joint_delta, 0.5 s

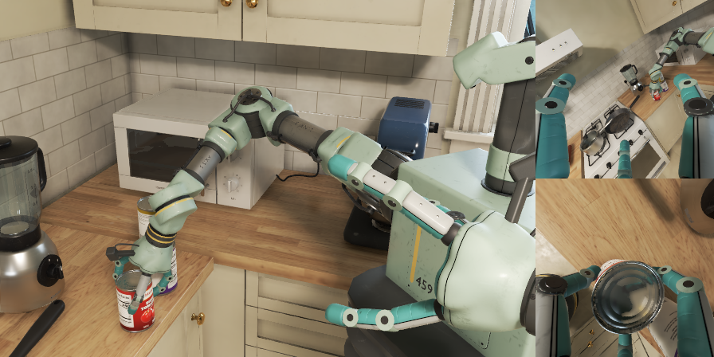R joints -49 104 23 112 -133 62 -40, 441 -518 72, 33 -20 -92, -38 -92 6, 70, tips 0 -46 146, 36 21 146, -35 22 146. L joints 67 53 -13 136 -89 64 -93, 348 109 523, 29 -95 -7, -96 -29 -1, 142, tips 0 82 147, 71 -41 147, -71 -41 147. Torso joints 465. Camera 630 449 761, -42 -81 -40, -89 45 2

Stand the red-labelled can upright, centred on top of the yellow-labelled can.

R681469464525535642370485t500535488i456475475m542474476 L499501502501501500501500
